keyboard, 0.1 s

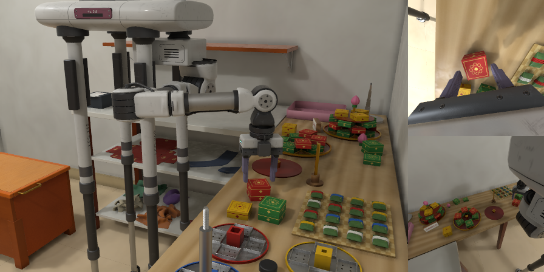R 157 417 940, 0 100 -1, 100 0 10, 67. Base. Camera 479, 0 30 95, 100 -1 0

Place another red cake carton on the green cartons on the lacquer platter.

> d1 f5 x4
